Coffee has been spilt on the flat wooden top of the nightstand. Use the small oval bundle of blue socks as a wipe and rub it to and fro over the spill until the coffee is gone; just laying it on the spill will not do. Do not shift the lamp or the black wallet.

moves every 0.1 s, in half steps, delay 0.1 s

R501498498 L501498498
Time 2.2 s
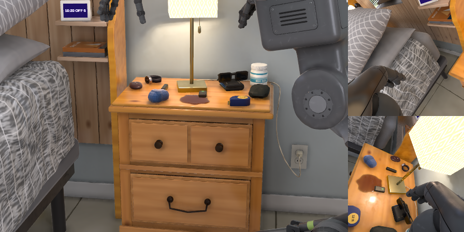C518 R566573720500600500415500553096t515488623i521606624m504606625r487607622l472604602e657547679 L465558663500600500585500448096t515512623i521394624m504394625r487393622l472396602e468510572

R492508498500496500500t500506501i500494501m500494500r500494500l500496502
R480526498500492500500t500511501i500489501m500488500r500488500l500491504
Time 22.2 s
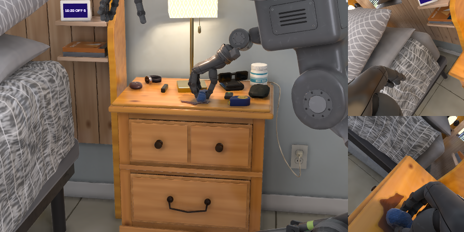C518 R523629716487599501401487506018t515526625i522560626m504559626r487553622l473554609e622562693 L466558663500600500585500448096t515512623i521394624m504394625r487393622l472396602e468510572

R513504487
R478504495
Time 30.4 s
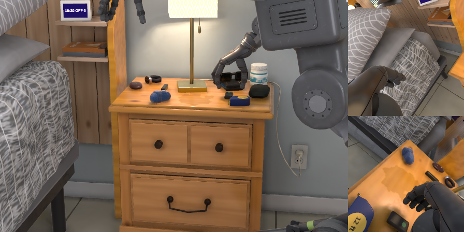C518 R546623724499600500400499509063t515508624i521585626m504586625r488586621l472588609e637545696 L466558663500600500585500448096t515512623i521394624m504394625r487393622l472396602e468510572

R496528499500508500500t500513500i500489500m500488500r500488500l500489500
R496524499500506500500t500511500i500488500m500488500r500489500l500490499
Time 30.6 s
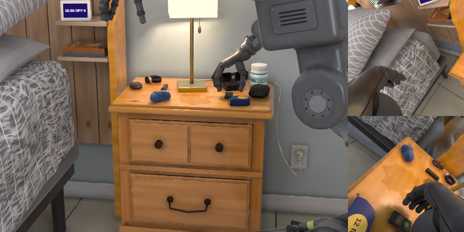C518 R545626724499600500401500513052t515514624i521580626m504580626r488580621l472582610e636547695 L466558663500600500585500448096t515512623i521394624m504394625r487393622l472396602e468510572

R499522497t501509499i499495499m500498499r500495500
R499516497t500499500i500498500m500498500r500499500l500500499
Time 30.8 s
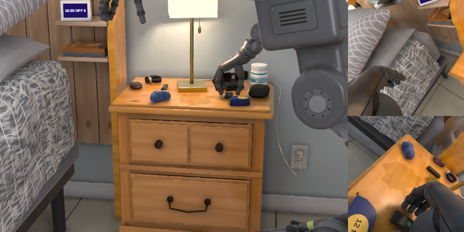C518 R545628724499600499401500515037t515521624i521573626m504573625r488573621l472576609e635550695 L466558663500600500585500448096t515512623i521394624m504394625r487393622l472396602e468510572

R501510498t500499500i500499500r500499500l500498500
Rt501512497i500491498m501494499
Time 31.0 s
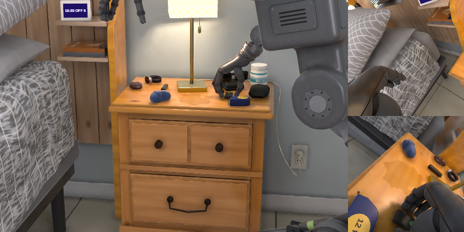C518 R545630724499600499401500515037t515522624i521573625m504574625r488573621l472576609e635551694 L466557663500600500585500448096t515512623i521394624m504394625r487393622l472396602e468509572

Rt500501500i500498500m500498500
R501496498t500506499i500496499m500498499
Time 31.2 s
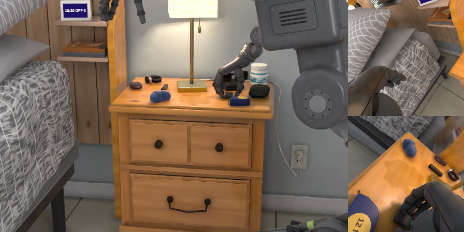C518 R545631724500600499401500515028t516527623i521568624m504570625r488572621l472574609e635552694 L466557663500600500585500448096t515512623i521394624m504394625r487393622l472396602e468509572

Rt499495502i500503501m500501501
hold
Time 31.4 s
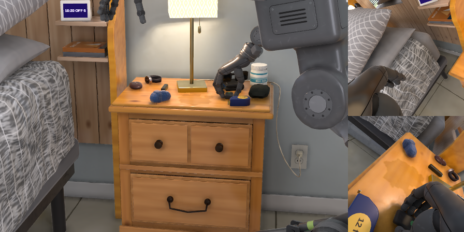C518 R545631724500600499401500515028t515526623i521568625m504570625r488572621l472573609e635552694 L466557663500600500585500448096t515512623i521394624m504394625r487393622l472396602e468509572

Rt500502501i500497501m500496501r500496500l500495500
Rt500505500m500495500
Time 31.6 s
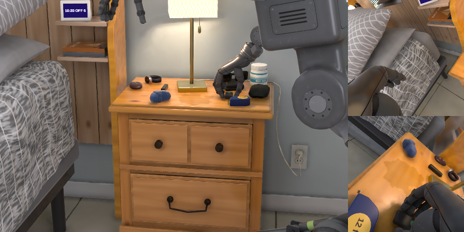C518 R545630724500600499401500515033t515523625i521570625m504571626r488571621l472573609e635552694 L466557663500600500585500448096t515512623i521394624m504394625r487393622l472396602e468509572

Rt500507500i500494500m500494500r500496500l500495500
Rt500501500i500496500m500499500r500496500l500495500
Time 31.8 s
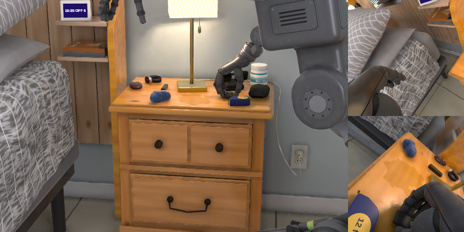C518 R545630724500600499401500515026t515526625i521567626m504567626r488568621l472569609e635552694 L466557663500600500585500448096t515512623i521394624m504394625r487393622l472396602e468509572

Rt500506498i500496499m500498499r500493500l500494500
Rt501512496i500494498m500497498
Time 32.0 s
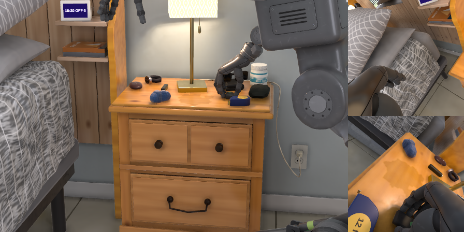C518 R545630724500600499401500515026t515525625i521566626m504567626r488566621l472566609e635552694 L466557663500600500585500448096t515512623i521394624m504394625r487393622l472396602e468509572

Rt501517495i500493497m500496498r500499500
Rr500498499
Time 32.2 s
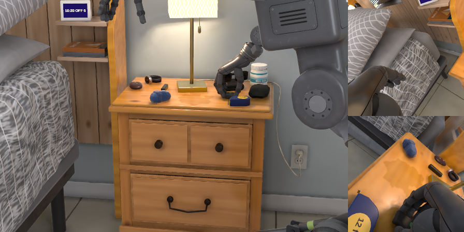C518 R545630724500600500401500515024t516526624i521565626m504566625r487564622l472563609e635552694 L466558663500600500585500448096t515512623i521394624m504394625r487393622l472396602e468510572

R498490499i499492498
R492474499r500498499
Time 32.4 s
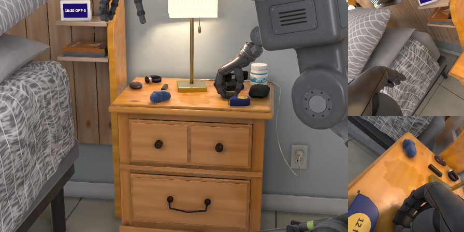C518 R545630724500600499401500515024t516527624i521566625m504566625r487565622l472562609e635552694 L466558663500600500585500448096t515512623i521394624m504394625r487393622l472396602e468510572

R476470503502498501500t499515496
R456480507500496500500
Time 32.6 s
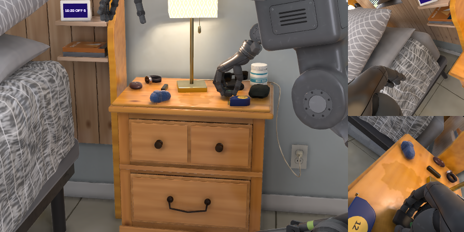C518 R544627724500600500401500515024t516527624i521566626m504566625r487565622l472562609e635551694 L466557663500600500585500448096t515512623i521394624m504394625r487393622l472396602e468510572

R440492510500494500500
R435496513
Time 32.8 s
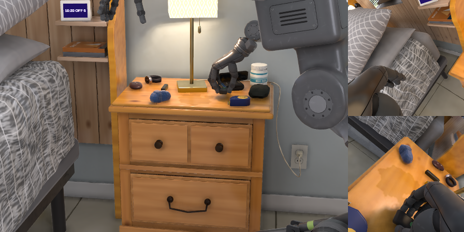C518 R538626725500600499401500513024t516527624i520566626m504566625r487565621l472562609e632553695 L466557663500600500585500448096t515512623i521394624m504394625r487393622l472396602e468509572

R436500511500496500500
R438502510500494500500
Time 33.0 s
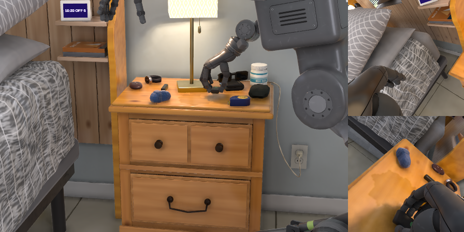C518 R531626727500600500401500511024t516527624i520566626m504566625r487565621l472562609e626557695 L465558663500600500585500448096t515512623i521394624m504394625r487393622l472396602e468510572

R454510506
R476518503
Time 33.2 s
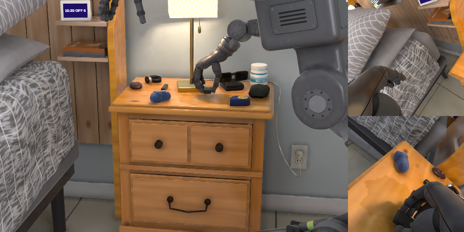C518 R525627728500600499400500509024t516527624i520566626m504566625r487565621l472562609e619561695 L466558663500600500585500448096t515512623i521394624m504394625r487393622l472396602e468509572

R494518500
R498508499
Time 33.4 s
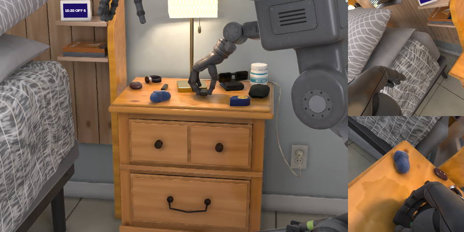C518 R523630728500600499400500509024t516527624i520566626m504566625r487565621l472562609e615563695 L466558663500600500585500448096t515512623i521394624m504394625r487393622l472396602e468509572

R501500498502500501500
hold
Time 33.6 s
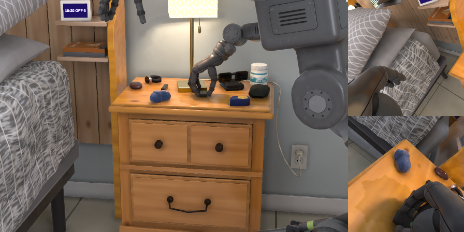C518 R523630728500600500400500509024t516527624i520566626m504566625r487565621l472562609e615564694 L466557663500600500585500448096t515512623i521394624m504394625r487393622l472396602e468509572

Rt498514496
Rt499511497i500493498m500498499r500499500
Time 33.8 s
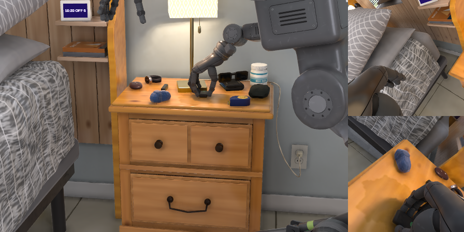C518 R523630728500600500400500509024t516527624i520566626m504566625r487565621l472562609e615564694 L466557663500600500585500448096t515512623i521394624m504394625r487393622l472396602e468509572

Rt500504500i500498500m500499500
R501496498t501500500i500501500m500501500r500501500l500501500
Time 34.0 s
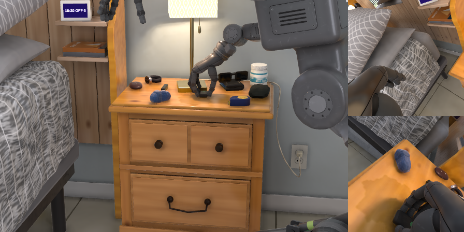C518 R523630728500600500400500509024t515527624i520566626m504566625r487566622l472562609e615564694 L466557663500600500585500448096t515512623i521394624m504394625r487393622l472396602e468509572

Rt501499500i500502500m500501500l500502500
Rt500498500i500502500m500502500r500502500l500503500
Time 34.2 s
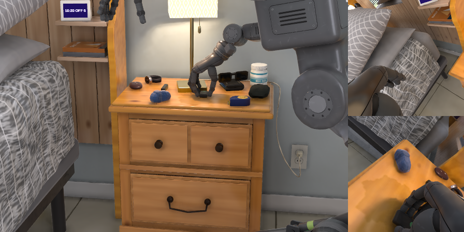C518 R523630728500600500400500509026t516526625i521567626m504567625r487566622l472563609e615564694 L466557663500600500585500448096t515512623i521394624m504394625r487393622l472396602e468509572

Rt500498500i500502500m500503500r500503500l500503500
Rt500495500i500506500m500506500r500507500l500507500
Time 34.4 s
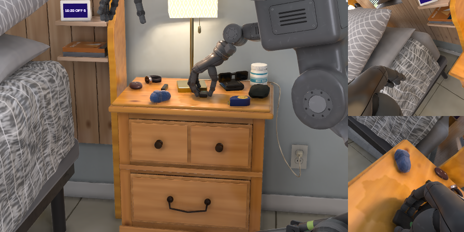C518 R523630728500600500400500509028t516525624i521568626m504568625r487567622l472565609e615564694 L466558663500600500585500448096t515512623i521394624m504394625r487393622l472396602e468509572

Rt499490500i500511500m500511500r500512500l500513500
Rt499485500i500515500m500515500r500516500l499519500
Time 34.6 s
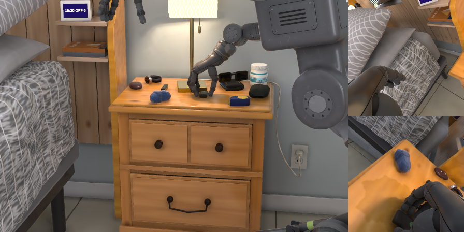C518 R523630728500600500400500509034t516522624i521572626m504572625r487571622l472569609e615564694 L466558663500600500585500448096t515512623i521394624m504394625r487393622l472396602e468509572

Rt499482500i500517500m500517500r500517500l500520500
Rt500486500i500513500m500513500r500514500l501515499
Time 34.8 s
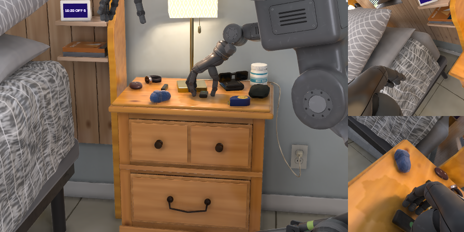C518 R523630728500600500400500509054t515513625i521581626m504581625r487582622l471582609e615564694 L466558663500600500585500448096t515512623i521394624m504394625r487393622l472396602e468509572

hold
Rl501503499
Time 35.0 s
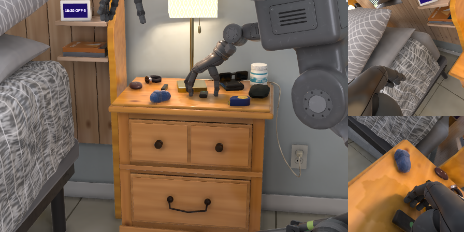C518 R523630728500600500400500509072t515504625i521590626m504590625r487591622l472592608e615564694 L466558663500600500585500448096t515512623i521394624m504394625r487393622l472396602e468509572

hold
R501494498
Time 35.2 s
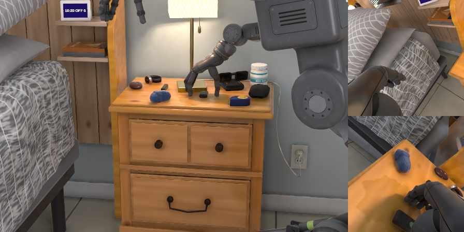C518 R523630728500600500400500509075t515502625i521591626m504591625r487592622l473592608e615564694 L466558663500600500585500448096t515512623i521394624m504394625r487393622l472396602e468509572

R503480499
R507462498
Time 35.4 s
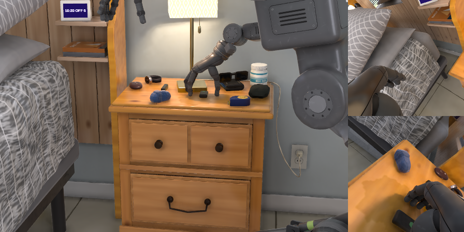C518 R523630728500600500400500509075t515502625i521591626m504591625r487592622l473593608e615564694 L466558663500600500585500448096t515512623i521394624m504394625r487393622l472396602e468509572

R520450492500504500500
R531448483500506500500
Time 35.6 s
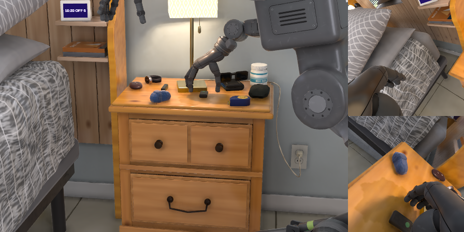C518 R524625728500600500400500509075t515502625i521591626m504591625r487592622l473594608e616562695 L466558663500600500585500448096t515512623i521394624m504394625r487393622l472396602e468509572

R545452477500510500500
R553452473500512500500
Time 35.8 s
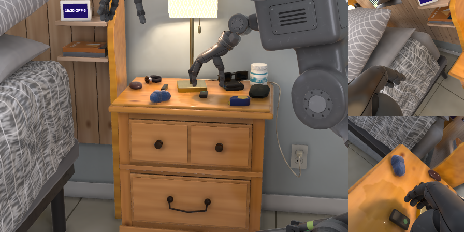C518 R528620726500600500401500512075t515502625i521592626m504591625r487593622l473594608e621558696 L466557663500600500585500448096t515512623i521394624m504394625r487393622l472396602e468509572

R558452470500514500500
R560450469500514500500
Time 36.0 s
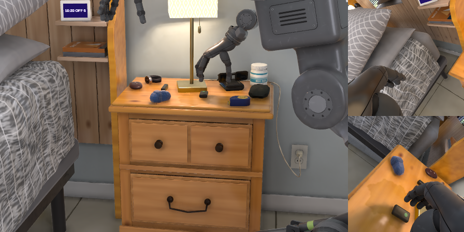C518 R534615724500600501401499517075t515502625i521592626m504591625r487593622l473594608e628553697 L466557663500600500585500448096t515512623i521394624m504394625r487393622l472396602e468509572

R562450470500514500500e554378515
R560450471500514500500
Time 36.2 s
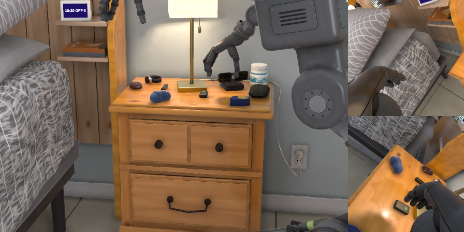C518 R540610721499600501402499522075t515502625i521592626m504591625r487593622l473594608e636543697 L466557663500600500585500448096t515512623i521394624m504394625r487393622l472396602e468509572

R548458474498510499500
R533472477498506499500
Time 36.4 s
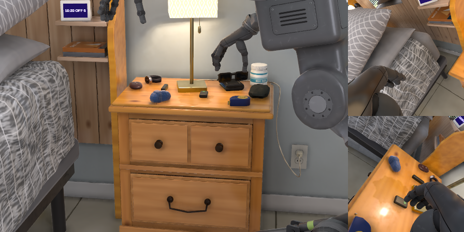C518 R546605718499600501403499526075t515502625i521592626m504591625r487593622l473594608e639527700 L466557663500600500585500448096t515512623i521394624m504394625r487393622l472396602e468510572

R519484487498504499500
R508492494
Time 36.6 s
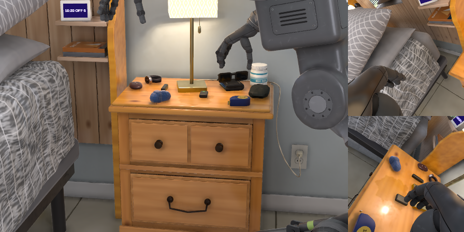C518 R549603716499600501404499528075t515502625i521592626m504591625r487593622l473594608e637512702 L465558663500600500585500448096t515512623i521394624m504394625r487393622l472396602e468510572

hold
hold
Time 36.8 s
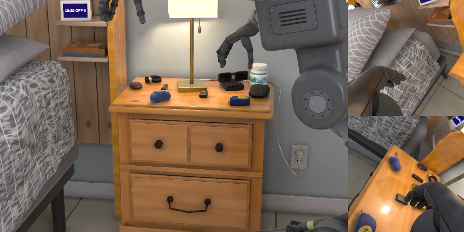C518 R549603716499600500404499528075t515502625i521592626m504591625r487593622l473594608e636509702 L465558663500600500585500448096t515512623i521394624m504394625r487393622l472396602e468510572

hold
hold
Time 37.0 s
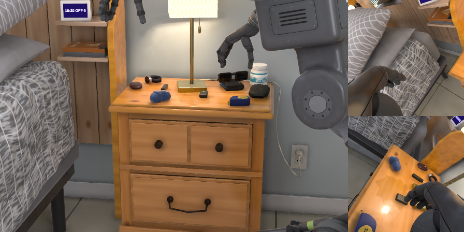C518 R549603716499600500404499528075t515502625i521592626m504591625r487593622l473594608e636509702 L466558663500600500585500448096t515512623i521394624m504394625r487393622l472396602e468510572

hold
R503498497
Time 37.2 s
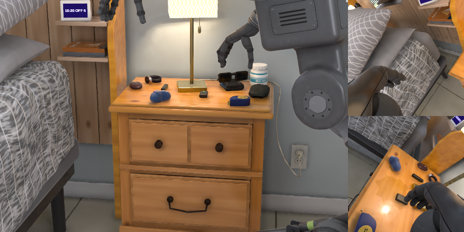C518 R549603716500600500404500528075t515502625i521592626m504591625r487593622l473594608e636509702 L466557663500600500585500448096t515512623i521394624m504394625r487393622l472396602e468510572

hold
hold
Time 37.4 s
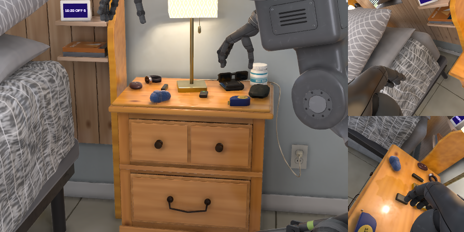C518 R550603716500600500404500528075t515502625i521592626m504591625r487593622l473594608e636509702 L466557663500600500585500448096t515512623i521394624m504394625r487393622l472396602e468510572

hold
hold
